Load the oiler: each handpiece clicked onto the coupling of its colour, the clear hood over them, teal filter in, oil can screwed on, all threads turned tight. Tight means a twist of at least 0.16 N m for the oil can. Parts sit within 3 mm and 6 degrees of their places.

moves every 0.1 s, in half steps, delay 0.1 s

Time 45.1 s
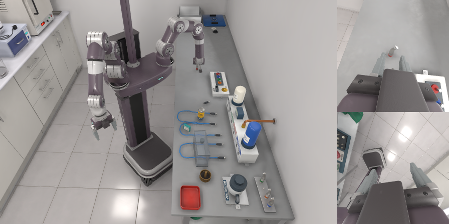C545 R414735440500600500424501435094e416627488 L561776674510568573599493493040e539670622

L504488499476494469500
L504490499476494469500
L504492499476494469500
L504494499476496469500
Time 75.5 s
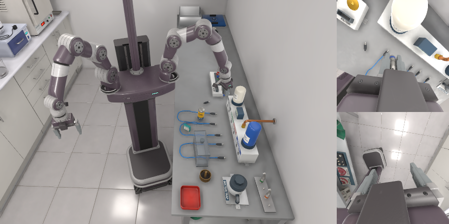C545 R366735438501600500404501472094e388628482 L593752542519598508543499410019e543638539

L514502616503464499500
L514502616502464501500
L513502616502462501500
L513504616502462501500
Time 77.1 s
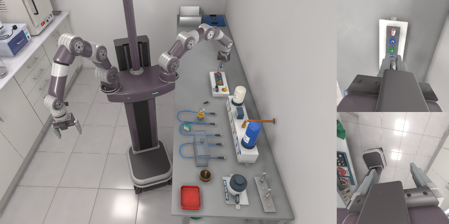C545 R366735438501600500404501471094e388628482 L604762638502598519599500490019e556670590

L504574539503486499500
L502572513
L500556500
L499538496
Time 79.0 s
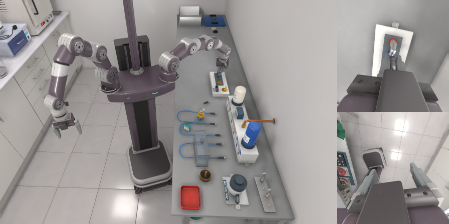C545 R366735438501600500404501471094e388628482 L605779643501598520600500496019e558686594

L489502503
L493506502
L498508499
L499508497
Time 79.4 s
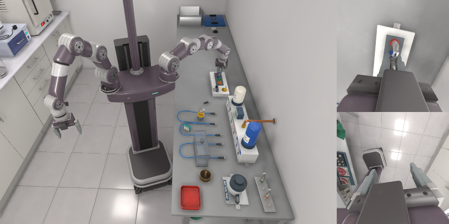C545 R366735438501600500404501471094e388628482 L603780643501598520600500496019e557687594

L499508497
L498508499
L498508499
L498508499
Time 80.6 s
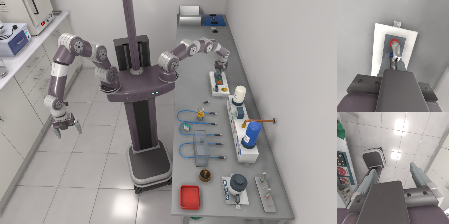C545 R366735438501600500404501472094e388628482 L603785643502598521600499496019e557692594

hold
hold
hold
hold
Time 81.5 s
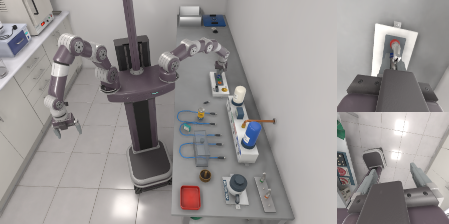C545 R366735438501600500404501471094e388628482 L603785643501598521600499496019e557692594

L499520497
L499526497
L499530497
L499536497
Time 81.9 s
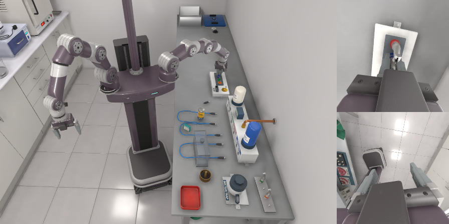C545 R365735438501600500404501471094e388628482 L603785643502598521600499496019e558693594

L499540497
L499544497
L499546497
L497546497
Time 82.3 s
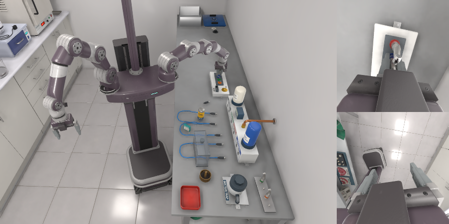C545 R365736438501600500404501472094e388628482 L603787643502598521600499496020e558695594

R507496504 L507502504499500502500
hold
hold
hold
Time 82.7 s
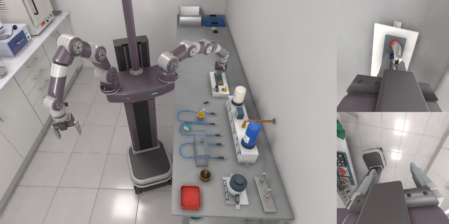C545 R366735438501600500404501471094e388628482 L603787643502598522600499496019e558694594

hold
hold
hold
L506500502
L506496502
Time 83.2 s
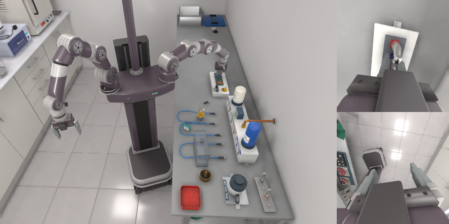C545 R366735438501600500404501472094e388628482 L603787643502598522600499496019e558694594

L506492502
L506490502
L506488500
hold
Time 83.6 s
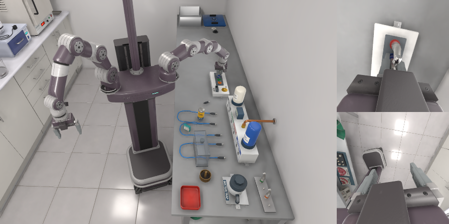C545 R366735438501600500404501471094e388628482 L603787643501598522600499496019e558693594

hold
hold
L499498497
hold
hold
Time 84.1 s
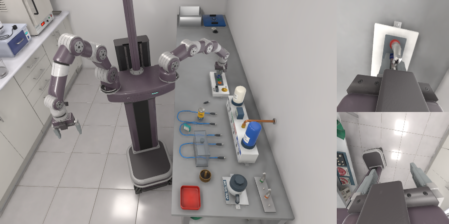C545 R366735438501600500404501471094e388628482 L603787643501598522600499496019e558693594

hold
hold
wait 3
L499498497500500500512
hold
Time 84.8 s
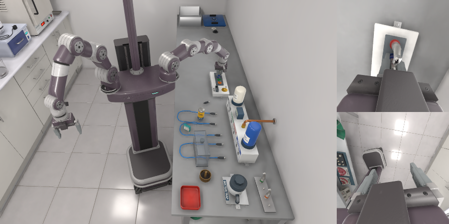C545 R366735438501600500404501471094e388628482 L603787643501598522600500496022e558693594

L498496499
L502480501
L504456501
L504430501
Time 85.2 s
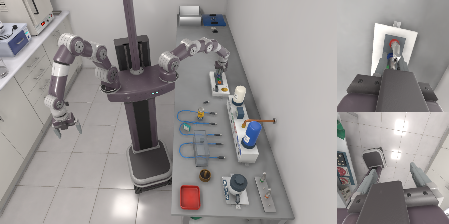C545 R366735438500600500404500472094e388628482 L604784643501598522600499496031e558692594

L500414500
L497402497498500499500
L494398494496500501500
L478408478487500502500
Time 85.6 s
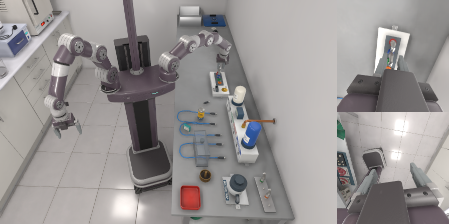C545 R366735438500600500404500471094e388628482 L604764643502598521600499496031e556674593

L459426459476500503500
L447454449474500502500
L447476449476500503500
L457490458482500503500
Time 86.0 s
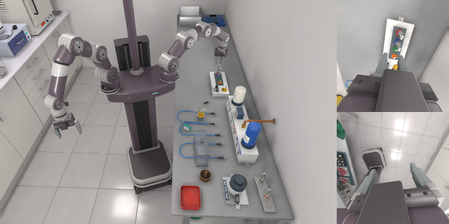C545 R366735438500600500404500472094e388628482 L595754634501600505600499496031e550661592

L470496469489500503500
L483500482
hold
L499498497498500499500
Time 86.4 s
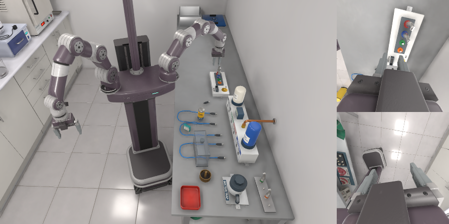C545 R366735438501600500404501472094e388628482 L591753630500600500600500496031e548658591

hold
hold
hold
B505499500
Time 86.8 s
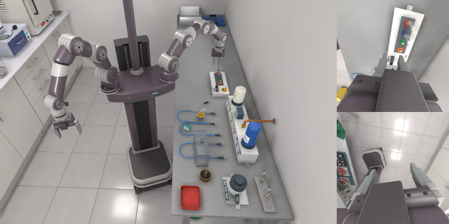C545 R366735438501600500404501472094e388628482 L591753630501600500600499496031e548658591

B514496499
L499498496 B527493499
B539489499
B549487499
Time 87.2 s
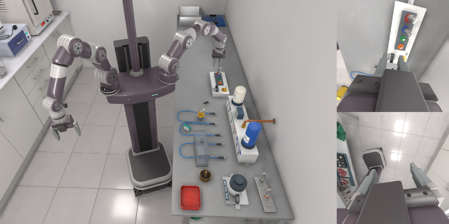C545 R366734432501600499404500472094e388628476 L591754624501600499600499496031e548658585

B556484498
B561483497
B564482497
B564483498
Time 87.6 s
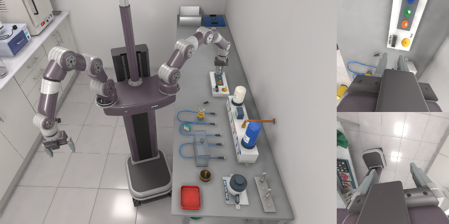C545 R366735406501600500404501472094e387628453 L592753596501600500600499495031e549658561

B562483498
B557484498
B549486498
B540489499
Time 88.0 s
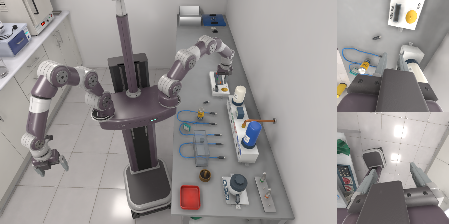C545 R365735378501600500404501473094e387628422 L593753566501600500600499494031e549658529

B528492499
B516496499
hold
hold
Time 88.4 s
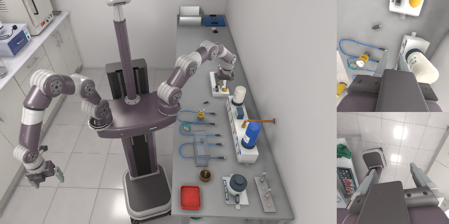C545 R365735370501600500404501473094e387627414 L593753558501600500600499494031e549658520

hold
hold
hold
hold
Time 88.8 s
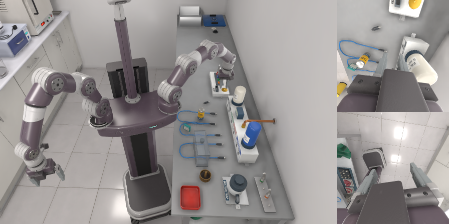C545 R365735371501600500404501473094e387628414 L593753559501600500600499494031e549658521

hold
hold
hold
L494500479500504500500
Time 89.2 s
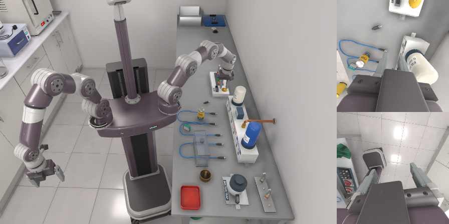C545 R365735371501600500404501473094e387628414 L593753559501600500600499494031e549658520

L488502452502508501500
L480504420503514499500
L474506399503518499500
L469506382503522499500
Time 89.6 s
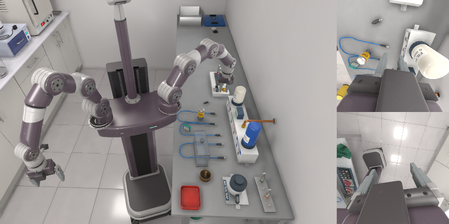C545 R365735371500600500404500473094e387628414 L590755544501600501599499485031e548651513

L467508376504526501500
L466508373504530501500
L468508374503532499500
L468508374503534499500
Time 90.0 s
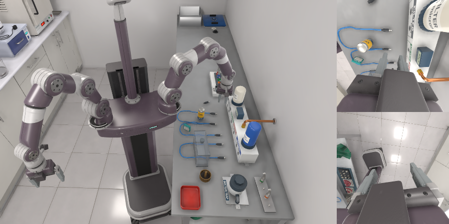C545 R365735371500600500404500473094e387628414 L584756518502600505594499465031e546643498

L470510372503536499500
L475510372503536499500
L479510371503536497500
L486508371503538497500
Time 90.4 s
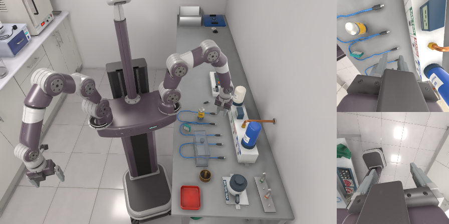C545 R365735370500600500404500473094e387628414 L579759492505600507582500443031e544640482

L490508370501538496500
L499510369501538498500
L507512370501538498500
L519510372501540496500
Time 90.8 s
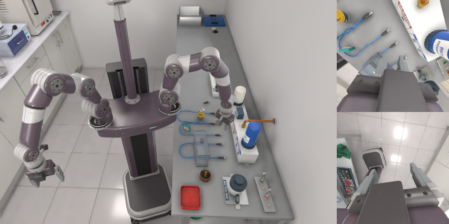C545 R365735370500600500404501473094e387628414 L579760468509599508566500425031e543640470

L529510373501540496500
L543508375499538496500
L556510381499536496500
L569508386499536496500
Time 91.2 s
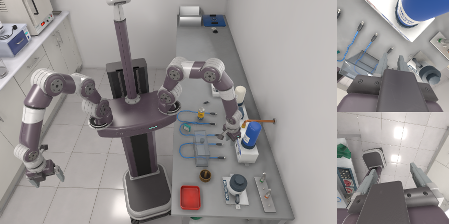C545 R365735370501600500404501473094e387628414 L586762442514599507543501410031e545645455

L580508392499534496500
L588508398500532494500
L594510407500532494500
L598510419497530495500
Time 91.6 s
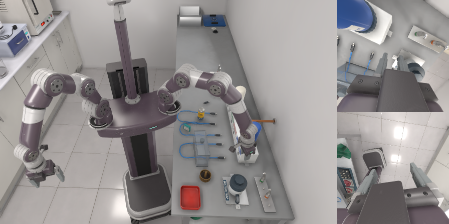C545 R365735370501600500404501473094e387628414 L603764421518598505521501402031e552655443

L599512429497526495500
L588512443497520495500
L573514457499514496500
L551514473499510496500
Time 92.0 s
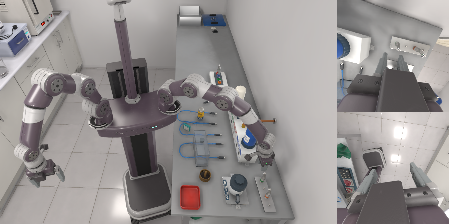C545 R365735370501600500404501473094e387628414 L622767407520598501504501400031e560670437

L533512483499508497500
L517506493
hold
hold
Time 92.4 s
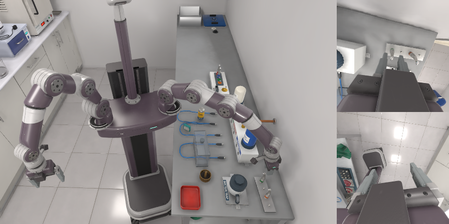C545 R365735370501600500404501473094e387628414 L628770404521598500500500400031e564680435

hold
hold
hold
L499498504
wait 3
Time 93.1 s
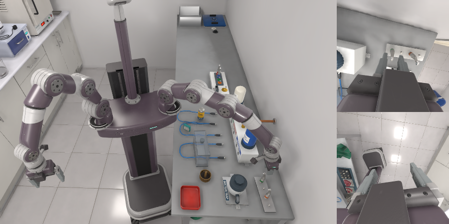C545 R365735370501600500404501473094e387628414 L628770404521598500500500400031e564680435

L497518501
L497542501
L500568500
L500582500
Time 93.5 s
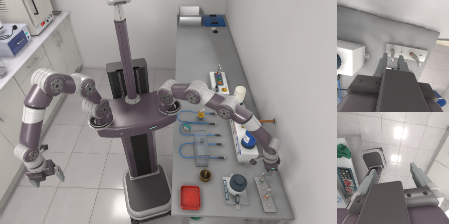C545 R365735370501600500404501473094e387628414 L628776404521598500500500400031e565687435

L499582502
L499568502
L499550502
L497532501
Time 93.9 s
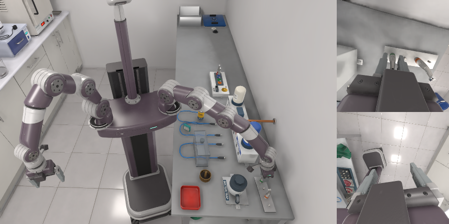C545 R365735370501600500404501473094e387628414 L628792404521598500500501400031e565701435

L497514501
hold
L499498502
L499498502500500500469
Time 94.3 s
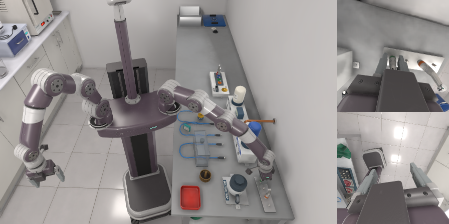C545 R365735370501600500404501473094e387628414 L628795404521598500500500400031e565703435

hold
hold
hold
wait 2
L497478501
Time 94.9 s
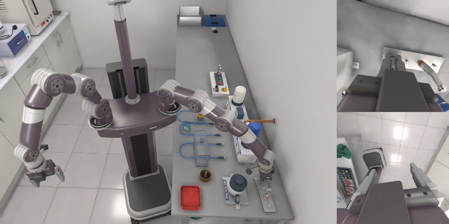C545 R365735370501600500404501473094e387628414 L628795404521598500500500400019e565704435

L497454501
L497424501
L497406503
L494394504
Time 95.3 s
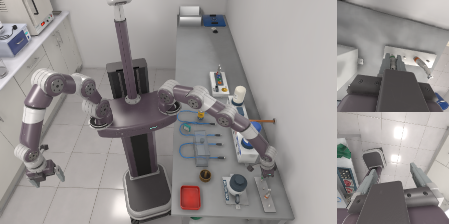C545 R365735370500600500404500473094e387628414 L628785404522598500500500400019e565695435

L484392510
L463402522
L441418533
L422440546
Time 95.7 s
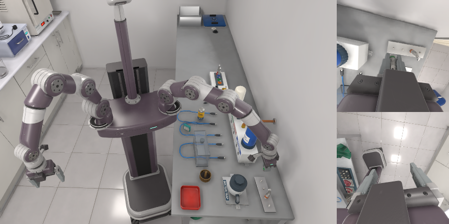C545 R365735370500600500404500473094e387628414 L623764406522598500500500400019e562673436

L412456551
L407472554
L409482552
L419490547
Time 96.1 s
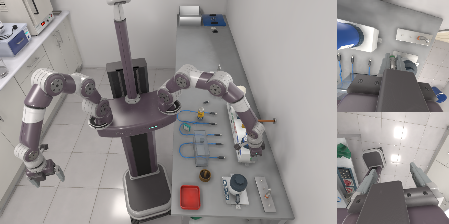C545 R365735370501600500404501473094e387628414 L605756416522598500500500400019e552653442

L432494539
L450498530499500502500
L467500523
L483500513
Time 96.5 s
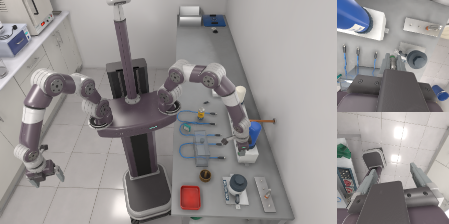C545 R365735370501600500404501473094e387628414 L592756423522598499500500400019e543645447

hold
hold
hold
hold
B499500500
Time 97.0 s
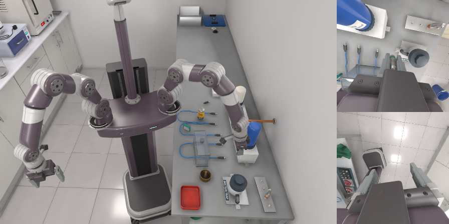C545 R365735370501600500404501473094e387628414 L592756424521598500500500400019e543645447

B493502500
B482505500
B468509501
B456512501
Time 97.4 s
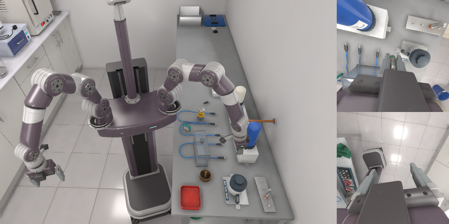C545 R365736372501600501404501473094e387628417 L592756426521598500500500400019e543644450

B446515501
B440516501
B438517501
B439517501
